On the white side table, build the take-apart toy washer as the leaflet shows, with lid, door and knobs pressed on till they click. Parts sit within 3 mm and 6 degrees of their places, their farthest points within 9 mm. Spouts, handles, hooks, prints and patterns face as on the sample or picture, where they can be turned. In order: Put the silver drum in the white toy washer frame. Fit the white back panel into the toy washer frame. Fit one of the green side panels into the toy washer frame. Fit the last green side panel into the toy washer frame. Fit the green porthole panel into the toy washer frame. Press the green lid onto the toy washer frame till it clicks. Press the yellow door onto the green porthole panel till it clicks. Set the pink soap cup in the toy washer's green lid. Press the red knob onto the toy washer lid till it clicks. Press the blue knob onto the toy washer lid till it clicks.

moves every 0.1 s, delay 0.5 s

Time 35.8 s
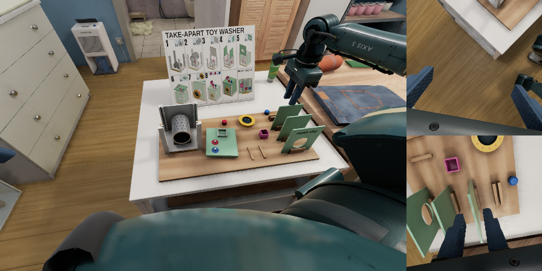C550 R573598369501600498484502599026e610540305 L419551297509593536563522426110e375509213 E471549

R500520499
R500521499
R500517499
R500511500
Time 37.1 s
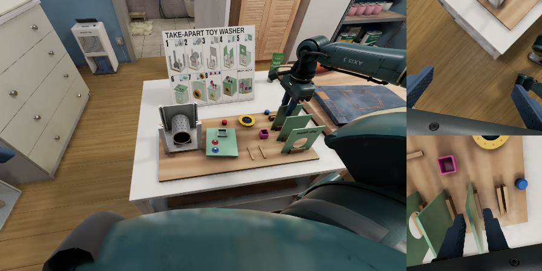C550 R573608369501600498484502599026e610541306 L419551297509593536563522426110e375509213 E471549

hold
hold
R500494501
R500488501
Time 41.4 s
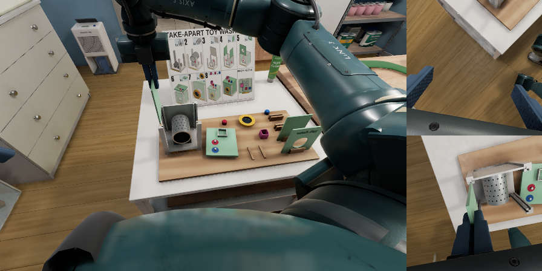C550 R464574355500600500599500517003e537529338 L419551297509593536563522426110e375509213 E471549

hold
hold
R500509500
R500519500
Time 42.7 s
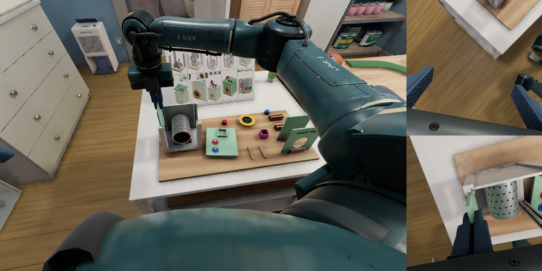C550 R464594355500600499599500517003e538538339 L419551297509593536563522426110e375509213 E471549

hold
hold
R500500500500500500523
hold
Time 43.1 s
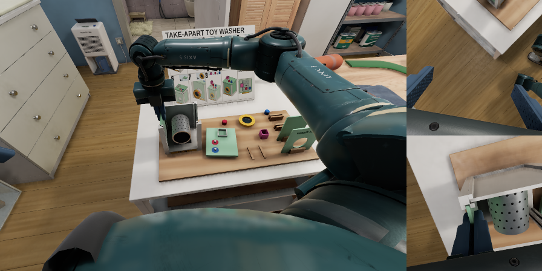C550 R464604354500600500599500517003e538543339 L419551297509593536563522426110e375509213 E471549

hold
hold
hold
hold
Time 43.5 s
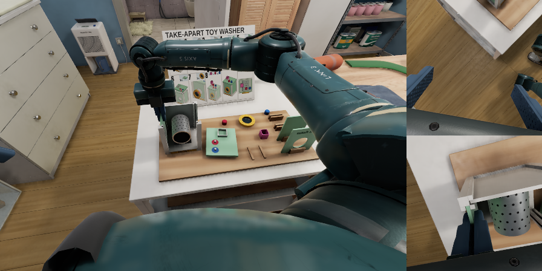C550 R464604354500600500599500517009e538544339 L419551297509593536563522426110e375509213 E471549

R500495500
R500486500
R500478500
R501473500
R508477499
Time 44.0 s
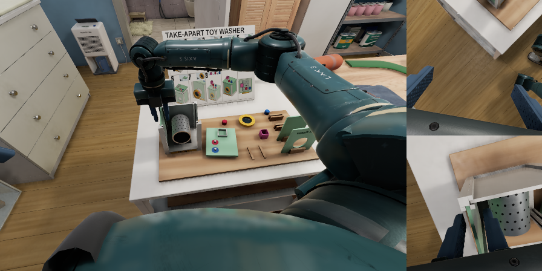C550 R464604354500600500599500517026e538544339 L419551297509593536563522426110e375509213 E471549

R518486498
R525495497500499500474
R527500498
R523508498
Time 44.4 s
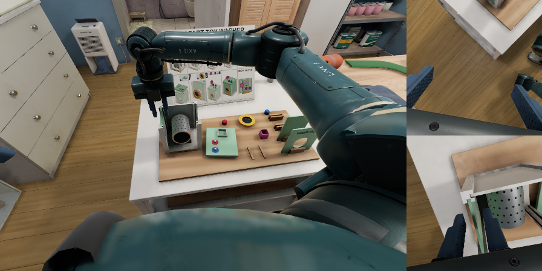C550 R464596354500600500599500517026e538540339 L419551297509593536563522426110e375509213 E471549

R514519499
R506526499e505507500
R502528500
R500522500
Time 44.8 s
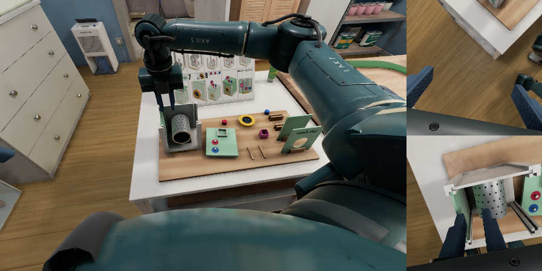C550 R473593354500600501598500517014e548539339 L419551297509593536563522426110e375509213 E471549

R500515500
R500509500
R500506500
R501504500
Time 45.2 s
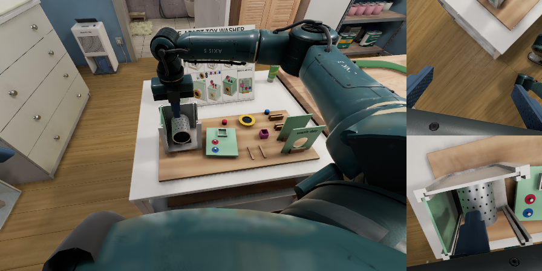C550 R477601353500600500598500517000e552541339 L419550297509593536563522426110e375509213 E471549

R503502500
R505502500
R506503500
R506503500
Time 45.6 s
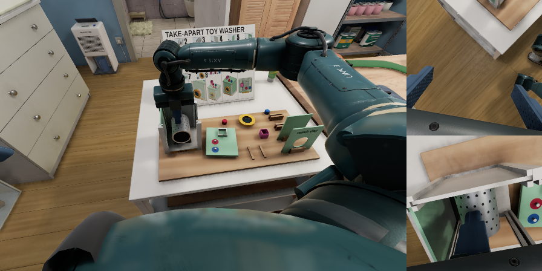C550 R477606353500600500598500517000e551543339 L419550297509593536563522426110e375509213 E471549

R506503500
R505501500
R504498500
R502493500
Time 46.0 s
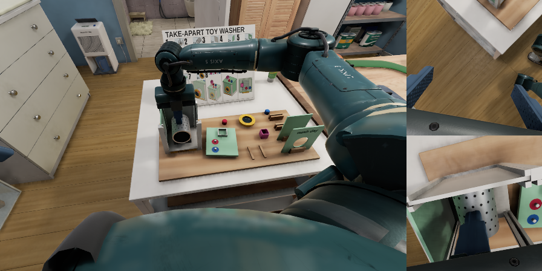C550 R478606353499600500598501517000e553543339 L419550297509593536563522426110e375509213 E471549

R500487500
R499486500
R500490500
R500494499
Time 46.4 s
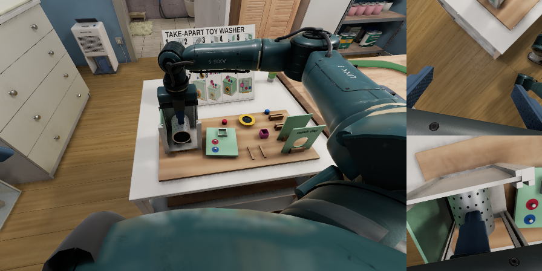C550 R480606353499600500598500517000e554543339 L419550297509593536563522426110e375509213 E471549

hold
hold
hold
R500491500
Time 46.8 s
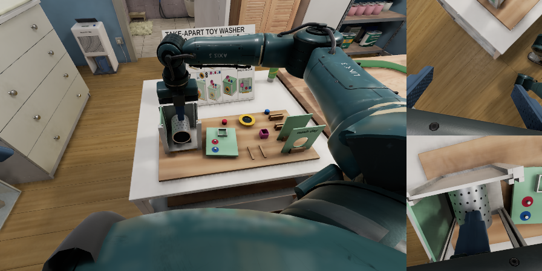C550 R480601353500600500598500517000e555541339 L419550297509593536563522426110e375509213 E471549

R501482500500499500500
R508477501500495500500
R518478500499491500526
R533482501499485500500
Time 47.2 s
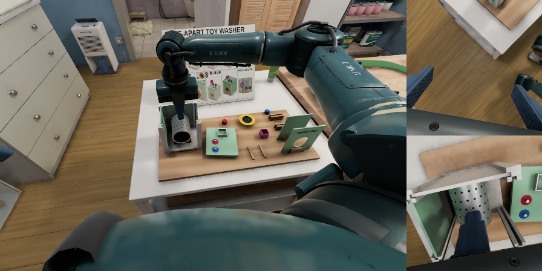C550 R480601353500600500598500517000e555541339 L419550297509593536563522426110e375509213 E471549

R545488501500479500500
R552494502500476500500
R554498502499475500500
R554500502499475500500
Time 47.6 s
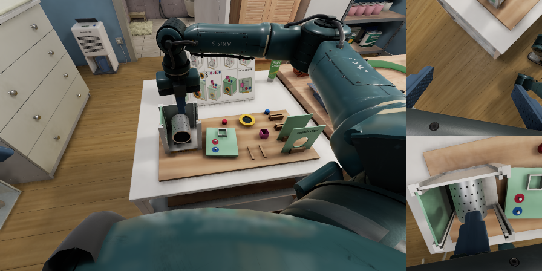C550 R484592353500600500597500524000e558538338 L419550297509593536563522426110e375509213 E471549

R554501501499475499500e544500477
R554501501500474499500e542500474
R554501501500474500500e539499471
R554501502499475500500
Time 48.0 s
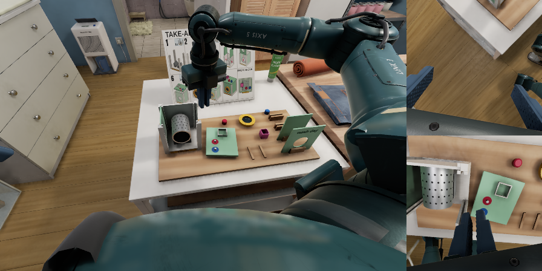C550 R505589354499600500584501555016e577537333 L419550297509593536563522426110e375509213 E471549

R554500502499475500500
R555501501499474500500
R555501501500474500500
R554503502500474500500
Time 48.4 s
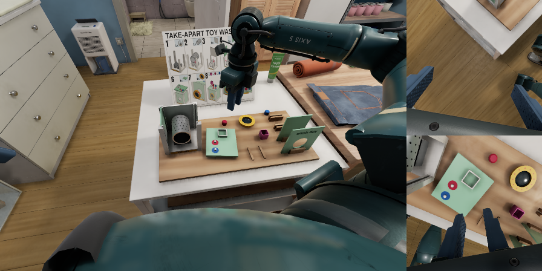C550 R525590354500600499561501579026e592538325 L419551297509593536563522426110e375509213 E471549

R552505502500474499500
R548510501499476499500
R541514500499480500500
R527516500500486500500
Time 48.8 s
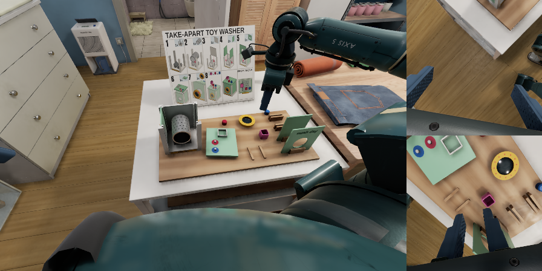C550 R551590355500600498524502597026e609539307 L419551297509593536563522426110e375509213 E471549

R513514500500493500500
R504508500
R501503500
hold
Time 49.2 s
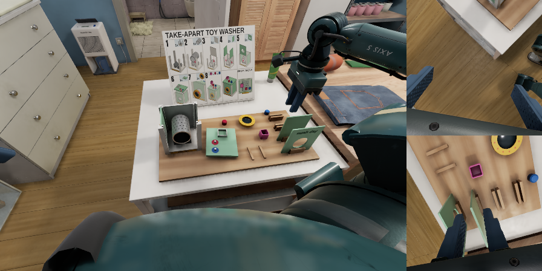C550 R570593356500600497493503600026e615540298 L419551297509593536563522426110e375509213 E471549

hold
R500507500
R500515500
R500520499
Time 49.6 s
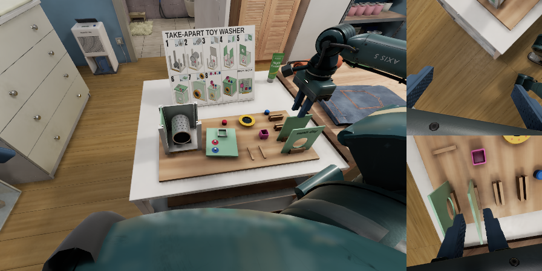C550 R575598355500600497483503599026e617539294 L419551297509593536563522426110e375509213 E471549

R500521499
R500517500
R500511500
hold
hold
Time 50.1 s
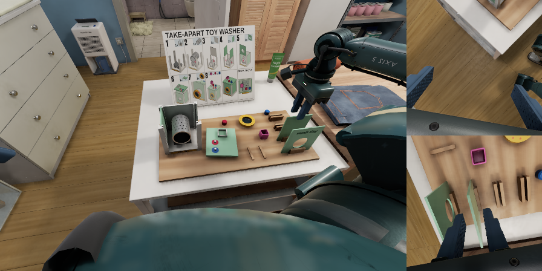C550 R575601355500600497484503599026e617539294 L419551297509593536563522426110e375509213 E471549

R500500500
R500500500501500500474
hold
hold
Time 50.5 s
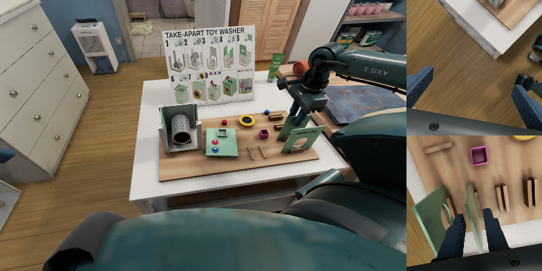C550 R575608355500600497484503599026e616540295 L419551297509593536563522426110e375509213 E471549

hold
hold
hold
hold
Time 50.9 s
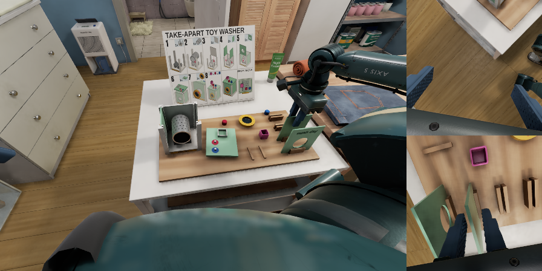C550 R575608355500600498484502599013e616539294 L419551297509593536563522426110e375509213 E471549

R500500501500500500500
hold
hold
R500495500
R500489500
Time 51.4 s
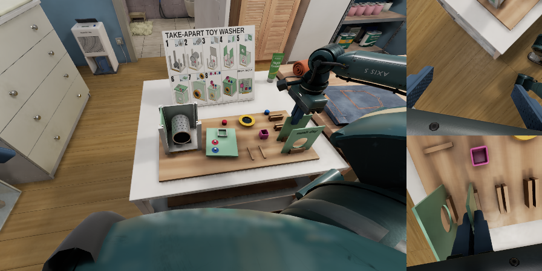C550 R575608355500600498484502599003e616539294 L419551297509593536563522426110e375509213 E471549

R500482501
R498477501500501500500
R490473501500507500500
R479472501500514500500
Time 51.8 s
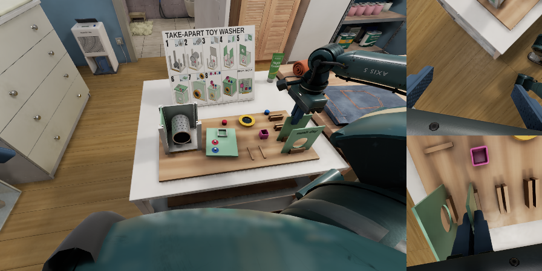C550 R575608355500600497483503599003e616540295 L419551297509593536563522426110e375509213 E471549

R466473502500521500500
R456475503500526499500
R451479503500528499500
R449481502501528500500
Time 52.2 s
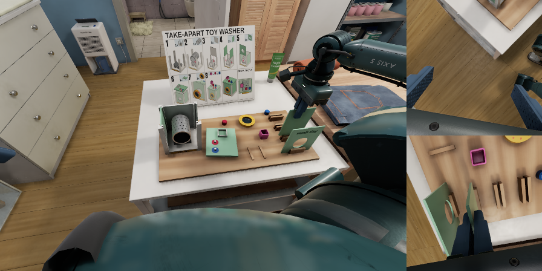C550 R574598355500600498488502599003e616539295 L419551297509593536563522426110e375509213 E471549

R449483502501528500500e475494532 Le500500500
R449484502501528500500
R449483503501529500500
R449484502500529500500
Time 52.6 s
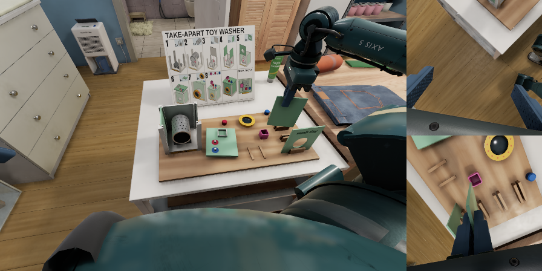C550 R557587356501600498523502597003e610539305 L419551297509593536563522426110e375509213 E471549

R449484503500528500500
R448484502500528500500
R448484502501529500500e458489523
R449485502501528500500e458486519
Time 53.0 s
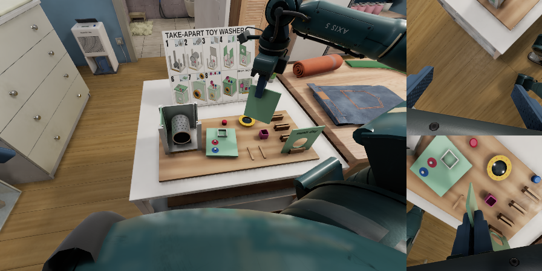C550 R537581357500600499556500583003e602537316 L419551297509593536563523426110e375509213 E471549

R452488502501526500500
R457491502501523501500
R468498502500515501500
R480504501500507501500
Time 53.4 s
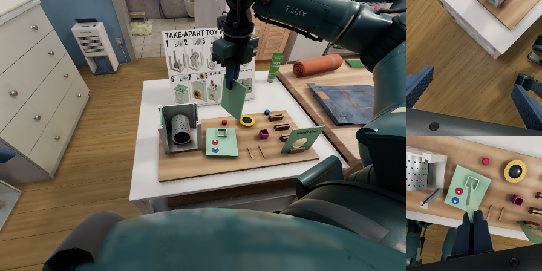C550 R515574358501600499585500553003e586534328 L419551297509593536563522426110e375509213 E471549

R491508501
R498508500500501500500
hold
hold
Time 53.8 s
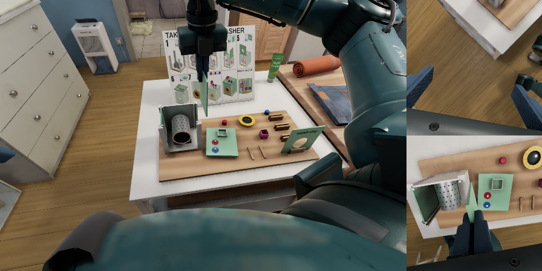C550 R495570359500600500598500518003e565529336 L419551297509593536563522426110e375509213 E471549

hold
R500501500
R501502500
R501503500
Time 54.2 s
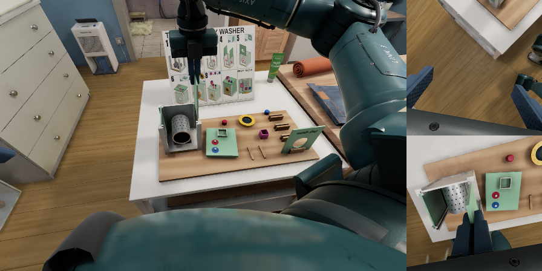C550 R492573359500600500599500516003e563530337 L419551297509593536563522426110e375509213 E471549

R501503500
R500504500
R500504500
R500505500
R500505500
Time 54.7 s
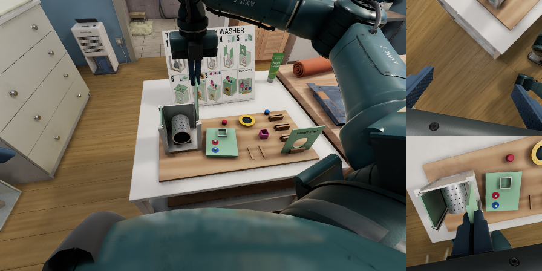C550 R493573359500600500599500516003e564530337 L419551297509593536563522426110e375509213 E471549

R500504500
hold
hold
hold
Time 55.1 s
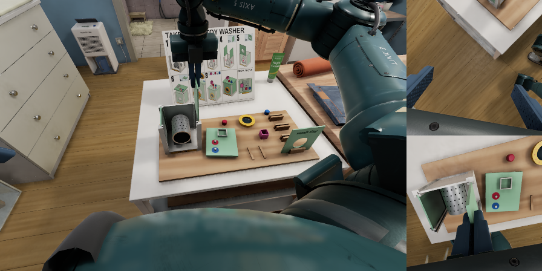C550 R493575359500600500599500516003e564531337 L419551297509593536563522426110e375509213 E471549

R500509500
R500519500
R500530500
R500536500501500500500
R500540499
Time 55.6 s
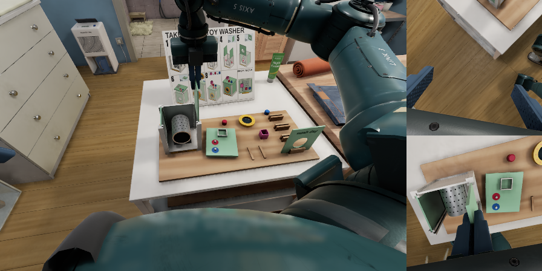C550 R493576359500600500599500516003e564532337 L419551297509593536563522426110e375509213 E471549

R500540500
R500534500
R500527500
R500517499
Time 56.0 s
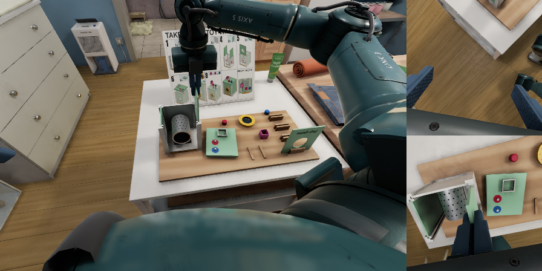C550 R493586359500600500599500516003e565537337 L419551297509593536563522426110e375509213 E471549

R500509500
R500504500
R500502500
hold
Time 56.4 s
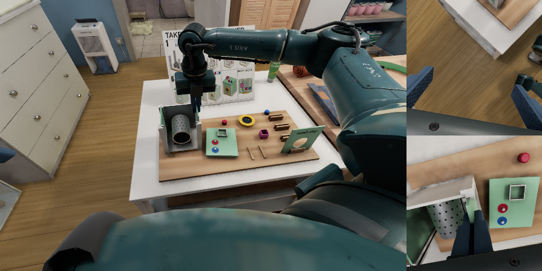C550 R492601359500600500599500516003e565543337 L419551297509593536563522426110e375509213 E471549

hold
R500500500
hold
hold
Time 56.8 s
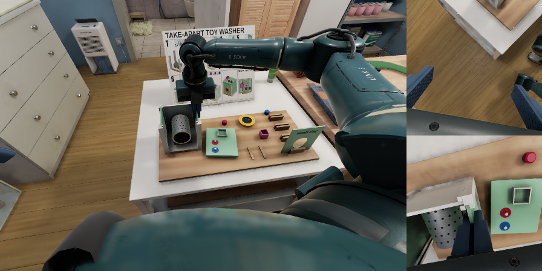C550 R492604359500600500599500516003e565544337 L419551297509593536563522426110e375509213 E471549

hold
R500500500500500500523
hold
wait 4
R500497500
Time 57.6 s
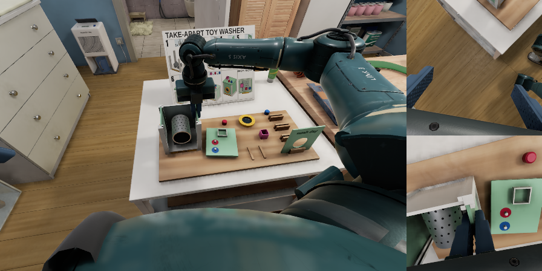C550 R492604359500600500599500516014e565544337 L419551297509593536563522426110e375509213 E471549

R500488500
R502480499500499500500
R506474498500496500500
R515474497500491500500
R530479494500483500500
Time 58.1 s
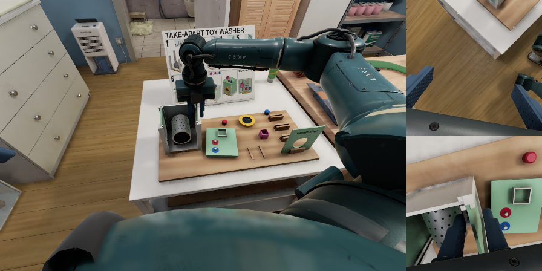C550 R492604359500600500599500516026e565543337 L419551297509593536563522426110e375509213 E471549

R544486491499476500500
R552492489499472500500
R554496489499471500500
R555499489499470500500
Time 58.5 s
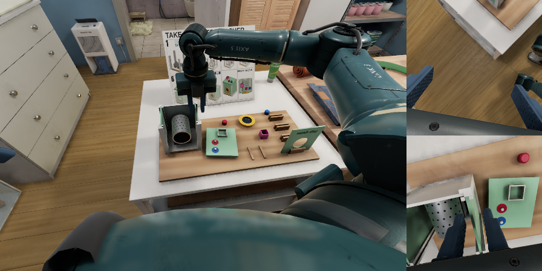C550 R494595358500600500598500521026e568540336 L419551297509593536563522426110e375509213 E471549

R555501489499470499500
R556501488499470499500
R556501488499470500500
R556500488499469500500
